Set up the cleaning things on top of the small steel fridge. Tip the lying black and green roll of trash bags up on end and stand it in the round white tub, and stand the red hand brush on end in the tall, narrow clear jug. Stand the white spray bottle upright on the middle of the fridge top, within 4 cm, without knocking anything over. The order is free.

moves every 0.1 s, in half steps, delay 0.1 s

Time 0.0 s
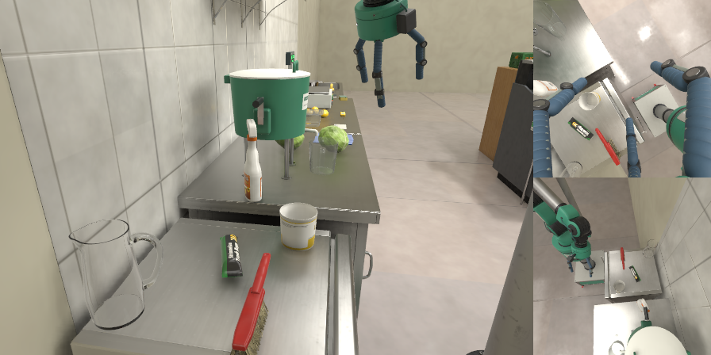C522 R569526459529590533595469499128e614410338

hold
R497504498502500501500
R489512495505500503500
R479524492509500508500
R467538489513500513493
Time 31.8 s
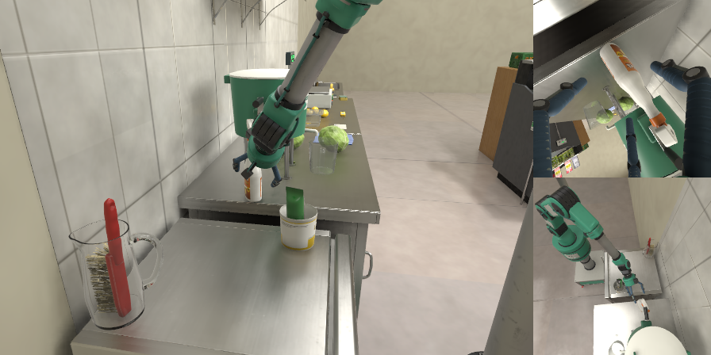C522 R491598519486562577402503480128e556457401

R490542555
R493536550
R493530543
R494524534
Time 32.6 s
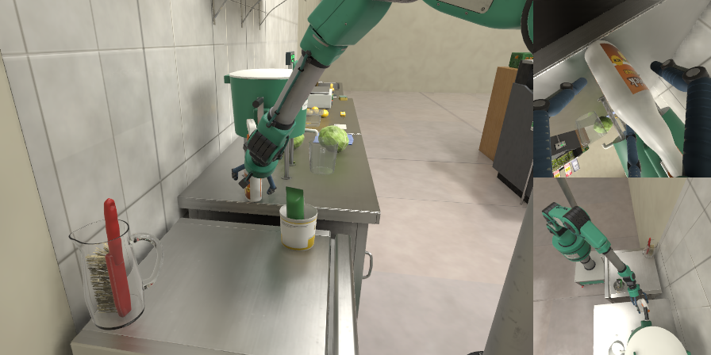C522 R488611536487562578402503481128e552471412

hold
hold
R500498500500500500460
R500500500500500500460
R500500500500500500460
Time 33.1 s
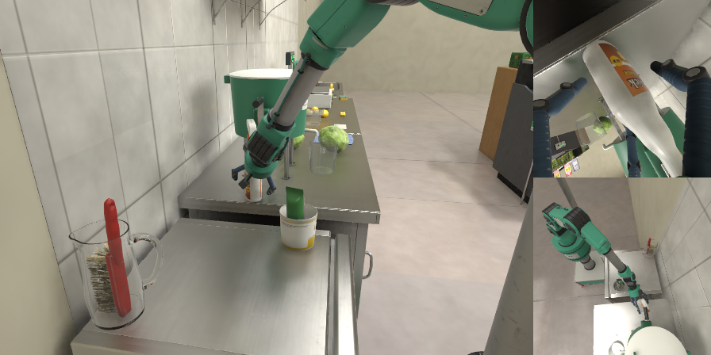C522 R488611536487562578402503481128e552471412

hold
hold
R501500498500500500460
R501500498500500500460
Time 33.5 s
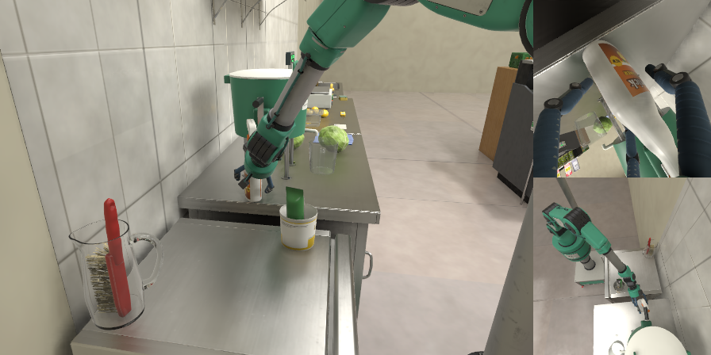C522 R488611536487562578402503481088e552471412

R500498500500500500460
R500498500500500500460
R500500500500500500460
R500500500500500500460
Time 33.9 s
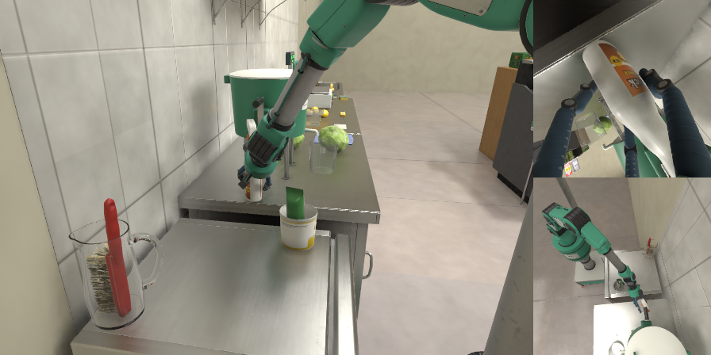C522 R488611536487562578402503481078e552471412

R502500501500500500490
R502500501500500500490
R502500501500500500490
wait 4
R501496498
R501494491
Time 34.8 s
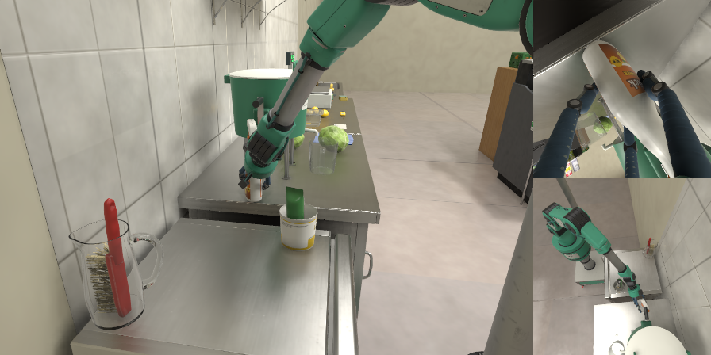C522 R488611536487562578402503481077e552471412

R497488475500498500500
R494482456
R491476434499498502500
R487472413499496502500
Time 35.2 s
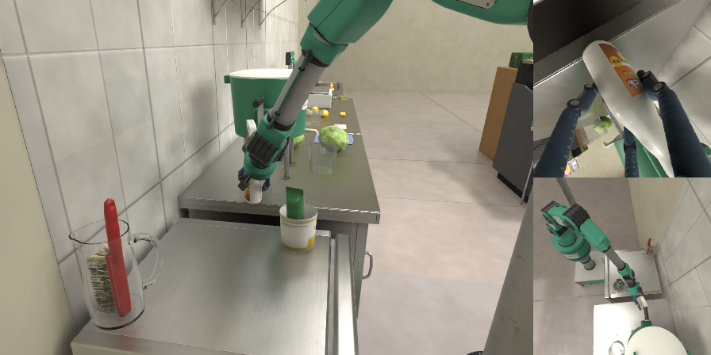C522 R487609527486562577402502480077e552466407

R485480393499492502500
R483488382497490501500
R484496376497488501500
R484500376497486501500
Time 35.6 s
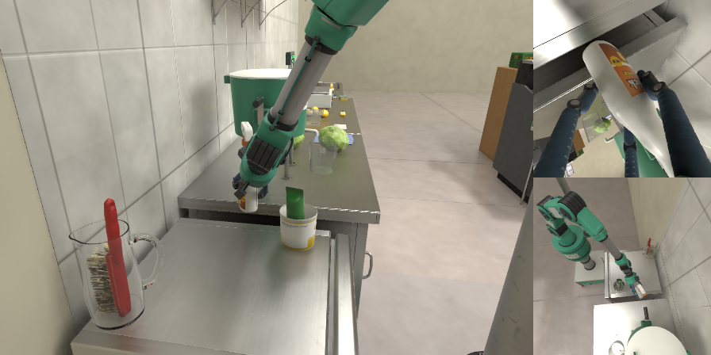C522 R484607503480563575404502473077e553458394

R487508375497482501500
R486512377497480501500
R486516377500480500500
R486516377500480500500
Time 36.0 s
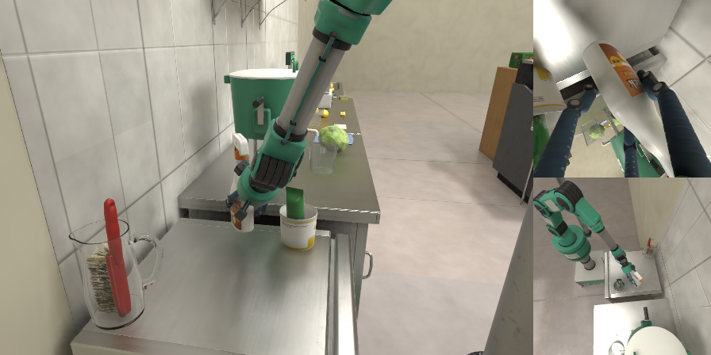C522 R481611476470563572408502460077e553454382

R487516378500480500500
R489516386502482501500
R492520402502486501500
R491520422500488500500
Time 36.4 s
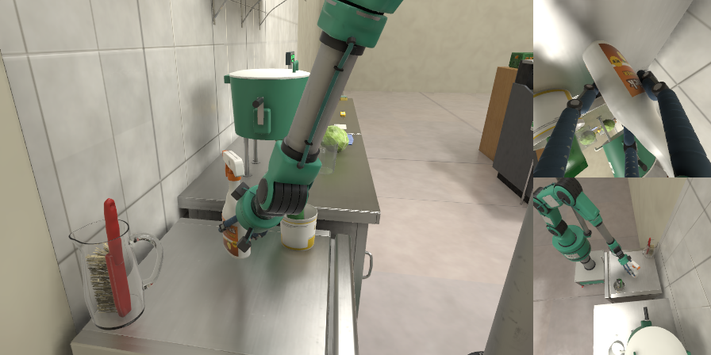C522 R479615452461562568414503449077e552453372

R494518445500492500500
R496516465500494500500
R497512482
R500508493
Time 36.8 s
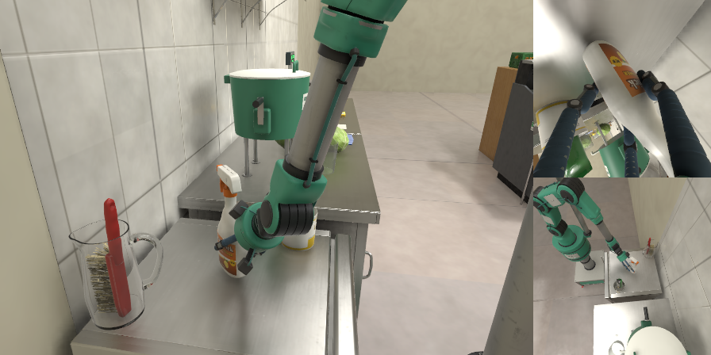C522 R478620443458562567417504445077e549455370

R501502498
hold
R500494500501500503500
hold
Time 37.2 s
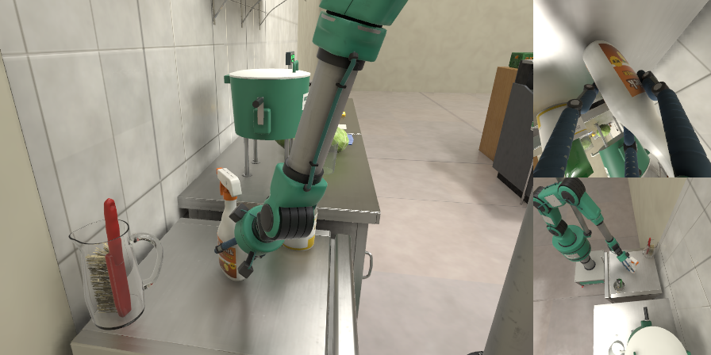C522 R478621443458561567417503445077e549456370

hold
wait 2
R501498498
R501502498
R501506498
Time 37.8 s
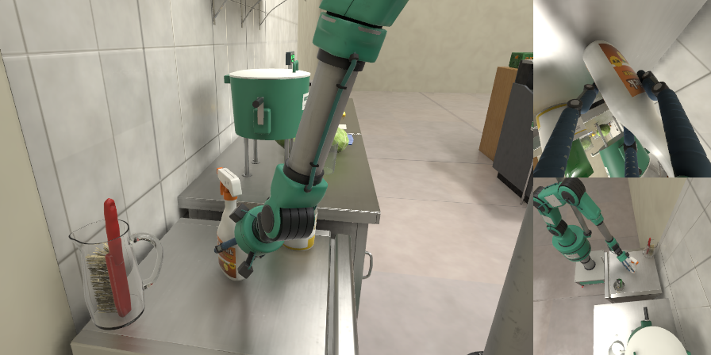C522 R478621443458561567417503445077e549457370

R501506498
R501506498
R501506498
R501506498
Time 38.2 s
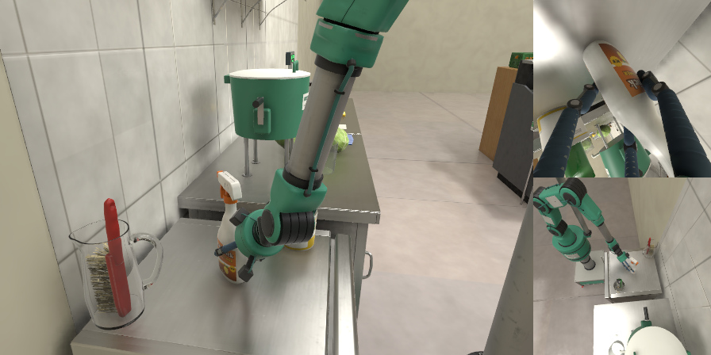C522 R478623443458561567417503445077e547458371

R501496498
hold
hold
hold
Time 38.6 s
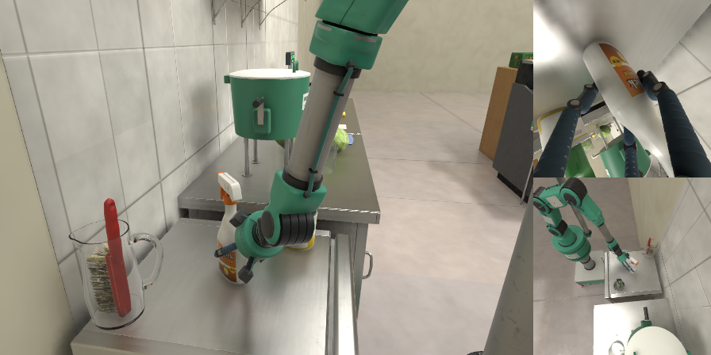C522 R478624443458561567417503445077e547458371

hold
hold
R500498500500500500540
R502498501500500500540
R502498501500500500540
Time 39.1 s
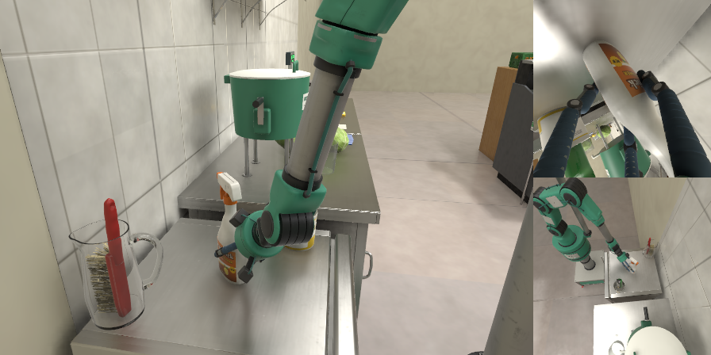C522 R478623443458562567417503445082e548458371

R501500498500500500540
R500502500500500500526
hold
hold
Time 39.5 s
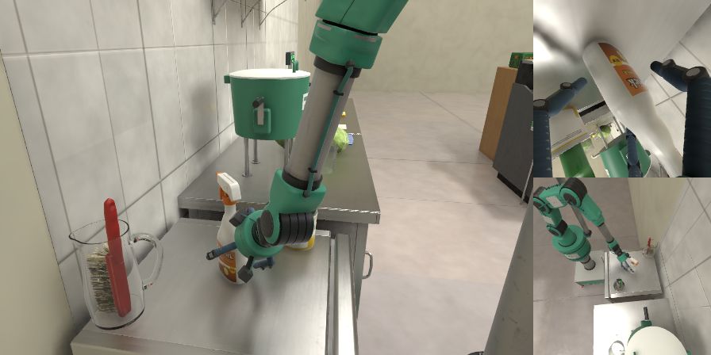C522 R478624443458562567417503445128e547458371

hold
R504494493
R508488486
R515478476
R520470467
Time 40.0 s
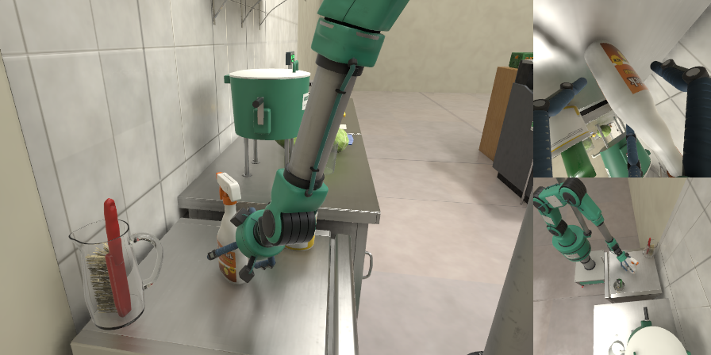C522 R479622441458562567417503445128e549456369

R527460456
R531450449
R532444447
R532440447
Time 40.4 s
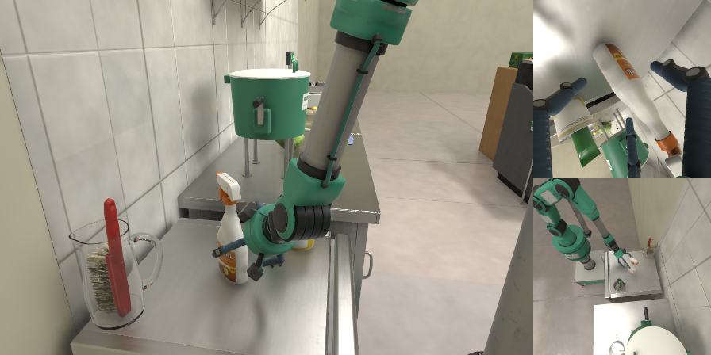C522 R485613431458561567417503445128e557446360

R529438452
R526440457
R522446467
R517454475
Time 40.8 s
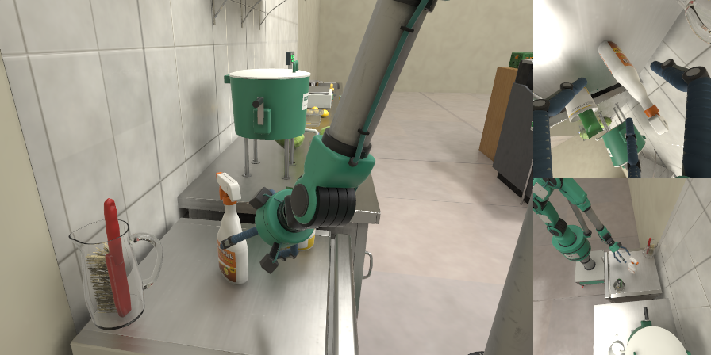C522 R491600421458561567417503445128e569435351

R510466483
R506478490499500502500
R503490495
hold
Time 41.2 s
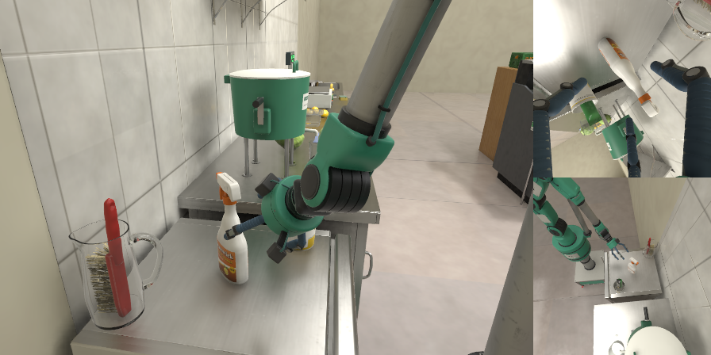C522 R494593418457561566417502444128e574432348

hold
hold
hold
hold
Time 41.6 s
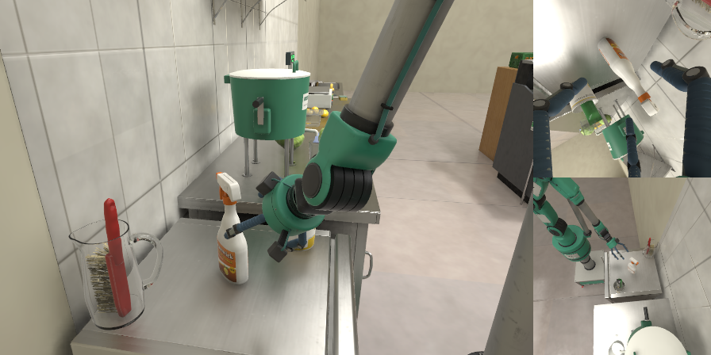C522 R493593418457561566417502444128e574431348

hold
hold
hold
hold
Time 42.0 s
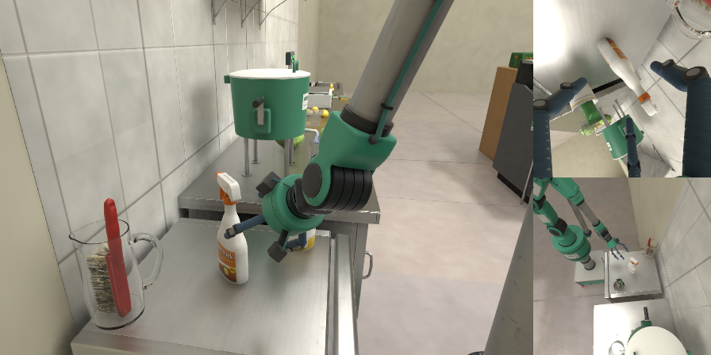C522 R493593418457561566417502444128e574432348

hold
hold
hold
hold
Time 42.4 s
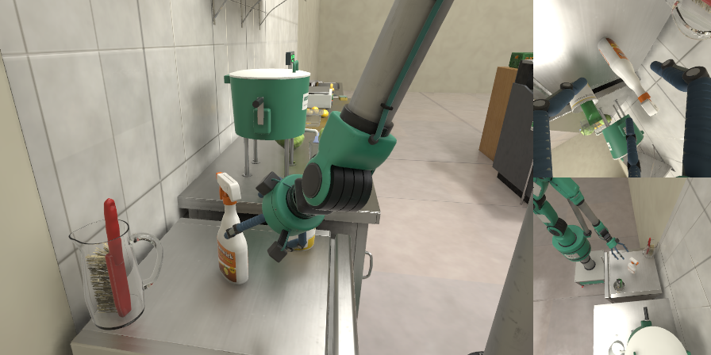C522 R493593418457561566417502444128e574432348

done
